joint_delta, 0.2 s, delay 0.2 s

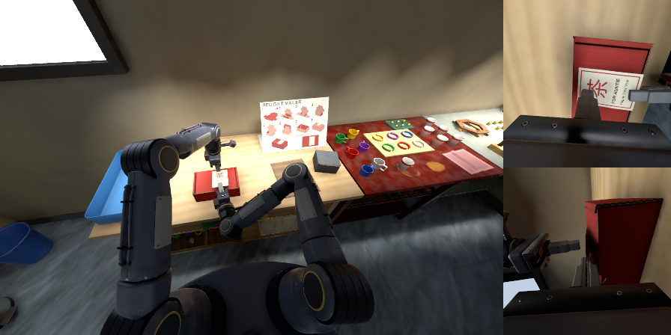R joints 7 92 40 110 -7 -96 28, 523 65 91, 98 17 -10, -10 0 -99, 0. L joints -17 62 -6 58 -15 66 -68, 612 70 111, 0 0 -100, -100 -2 0, 0. Torso joints 510. Base. Head -9 49. Camera 52 -13 741, 65 -10 -75, -15 -99 0

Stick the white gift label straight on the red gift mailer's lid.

R500497503501503501498513 L509528500505497464501500 B500500500
